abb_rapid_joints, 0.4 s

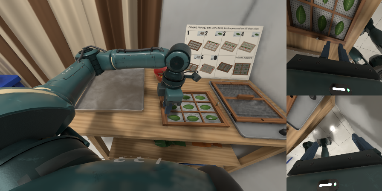R joints -27 125 24 106 118 -75 27, 418 -359 130, 0 0 -100, 0 -100 0, 110. L joints 82 36 -76 116 89 -101 23, 386 112 67, 0 0 -100, -83 -55 0, 26. Torso joints 273. Base. Head 32 44. Camera 99 44 405, 61 38 -70, 53 -85 0
T_ROB_R: MoveAbsJ [-27.0,125.1,23.8,105.5,118.5,-75.3,27.3], vmax, fine, tool0;
T_ROB_R: g_MoveTo 110.0;
T_ROB_L: MoveAbsJ [82.2,36.1,-76.0,115.9,88.5,-101.4,22.5], vmax, fine, tool0;
T_ROB_L: g_MoveTo 26.2;
Set_torso [273.0];
Set_base [0.0,0.0,0.0];
Set_head [31.9,44.0];

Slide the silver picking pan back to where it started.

T_ROB_R: MoveAbsJ [-27.3,125.0,23.7,105.8,118.1,-74.8,27.5], vmax, fine, tool0;
T_ROB_L: MoveAbsJ [80.3,54.4,-73.5,127.9,91.3,-100.7,14.7], vmax, fine, tool0;
Set_torso [276.9];
Set_base [0.0,-0.1,0.0];
Set_head [31.8,44.0];
